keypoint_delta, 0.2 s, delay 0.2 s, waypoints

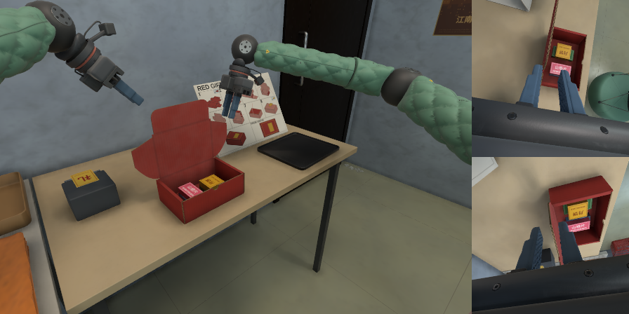R -29 271 836, -27 93 -25, 66 -1 -75, 24. L -251 163 637, 49 76 42, 65 0 -76, 23. Base. Camera 485, -1 46 89, 100 2 0

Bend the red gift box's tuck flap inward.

R500500500501500499501500499 L519532522500499501499499501 B500500500
